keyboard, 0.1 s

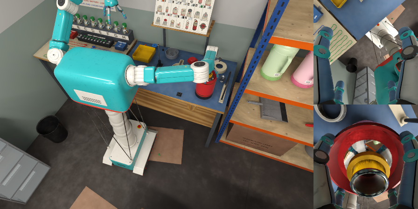R 297 1052 962, 1 100 0, -31 0 -95, 126, tips 0 -69 124, 73 0 122, 0 71 123, -67 0 124. L -312 679 1158, 0 100 -1, 95 0 -31, 126, tips 0 73 123, 73 0 123, 0 -73 123, -73 0 123. Base. Camera 2019, -5 82 56, 100 6 0

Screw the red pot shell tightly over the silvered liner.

R> f3 e7 x15 thumb 0 2 0 index -2 0 0 middle 0 -2 0 ring 2 0 0
